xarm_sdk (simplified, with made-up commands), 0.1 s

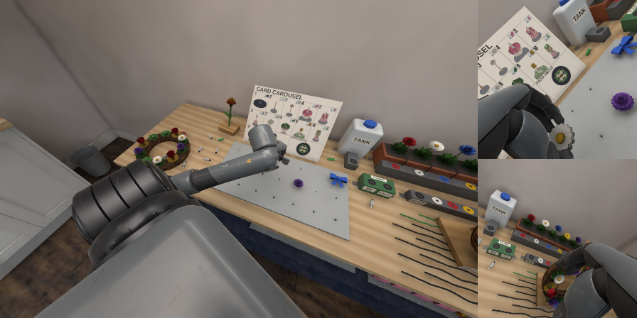R 520 -312 419, 0 0 -100, 100 0 0, 96, tips 17 -13 122, 29 106 123, 6 107 125, -18 107 121. L 507 246 133, 0 0 -100, -100 -9 0, 35, tips 17 -22 123, 26 -74 124, 6 -73 124, -13 -42 57. Base. Head 45 50. Camera 105 55 649, 46 46 -77, 71 -71 0
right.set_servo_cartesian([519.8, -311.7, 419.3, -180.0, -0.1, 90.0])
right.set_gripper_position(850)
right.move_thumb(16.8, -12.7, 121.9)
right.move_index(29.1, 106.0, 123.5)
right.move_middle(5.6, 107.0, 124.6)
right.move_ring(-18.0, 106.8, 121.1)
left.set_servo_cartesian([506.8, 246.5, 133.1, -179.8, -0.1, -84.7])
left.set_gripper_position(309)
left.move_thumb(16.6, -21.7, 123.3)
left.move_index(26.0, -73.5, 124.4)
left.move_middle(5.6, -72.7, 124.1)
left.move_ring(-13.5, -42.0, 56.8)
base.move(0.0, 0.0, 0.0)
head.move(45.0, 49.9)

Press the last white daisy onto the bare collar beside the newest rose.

right.set_servo_cartesian([519.8, -311.8, 419.4, -180.0, 0.0, 90.0])
left.set_servo_cartesian([485.6, 294.9, 133.3, -180.0, 0.1, -80.4])
left.set_gripper_position(180)
left.move_thumb(18.1, -36.8, 120.2)
left.move_index(25.0, -65.4, 122.7)
left.move_middle(5.6, -66.9, 122.8)
left.move_ring(-13.3, -41.6, 57.1)
head.move(44.9, 49.9)
